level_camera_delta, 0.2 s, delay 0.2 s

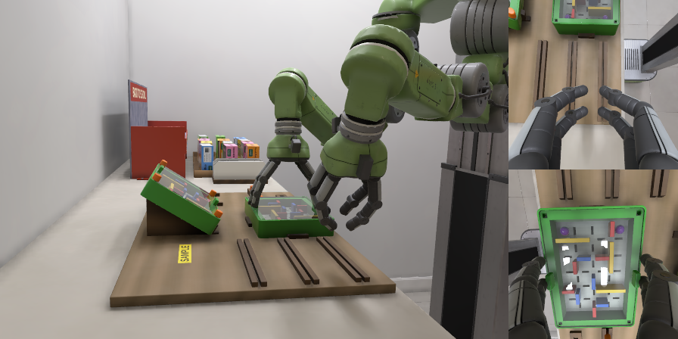R 79 206 916, 1 99 -11, -99 -1 -15, 126, tips 18 -78 145, 18 77 145, -18 79 144, -18 -80 144. L 140 169 654, -7 91 42, 99 1 15, 16, tips 18 16 146, 18 -16 146, -18 -16 146, -18 15 147. Base. Camera 277, 0 15 99, 100 -2 0

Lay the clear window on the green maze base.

R500504501500500501500t500476481i500526483m500501498r500502500 L500500500500500500499t500500500i500500500m500500500r500500500 B500500500
